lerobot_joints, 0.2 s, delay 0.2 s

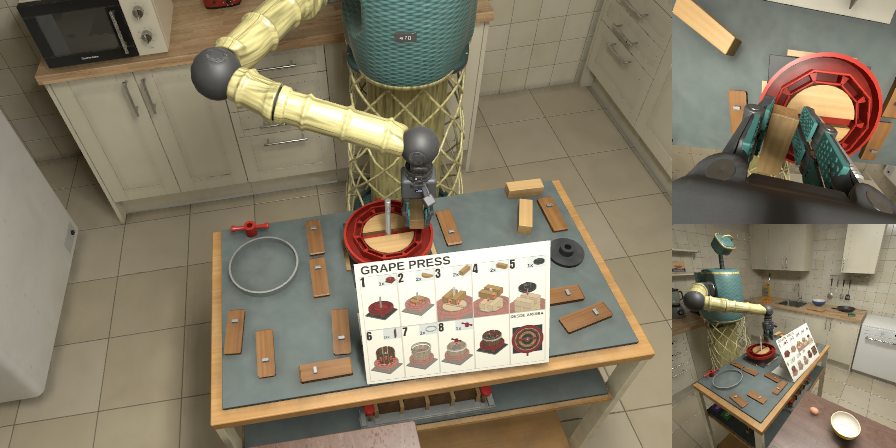R joints 93 25 74 108 88 75 -101, 647 48 1026, 0 1 -100, 7 -100 -1, 35. Torso joints 817. Base. Camera 1598 35 2110, -64 -13 -76, -11 99 -8
{"j1.pos": 92.8, "j2.pos": 25.1, "j3.pos": 74.3, "j4.pos": 108.3, "j5.pos": 88.0, "j6.pos": 75.1, "j7.pos": -100.8, "grip.pos": 32, "t1.pos": 817.5, "forward.pos": 0.0, "left.pos": 0.0, "turn_left.pos": 0.0}

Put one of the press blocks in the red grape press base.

{"j1.pos": 92.6, "j2.pos": 26.7, "j3.pos": 73.1, "j4.pos": 105.9, "j5.pos": 87.7, "j6.pos": 74.2, "j7.pos": -114.4, "grip.pos": 23, "t1.pos": 817.5, "forward.pos": 0.0, "left.pos": 0.0, "turn_left.pos": 0.0}
